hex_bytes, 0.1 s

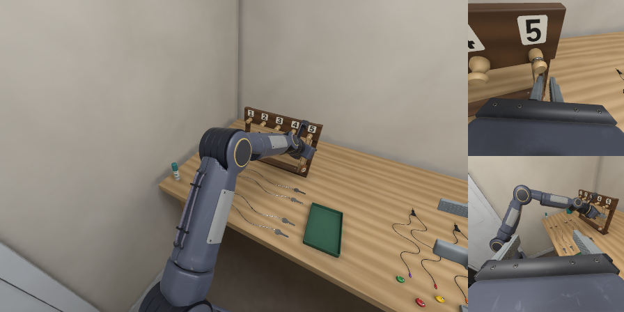R 319 264 165, -70 26 66, 71 15 69, 110. L 319 502 672, 65 53 54, 64 0 -77, 14. Camera 1466, 0 62 78, 100 0 0

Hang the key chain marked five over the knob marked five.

8008008008008008000007FE8017A4800800800E04
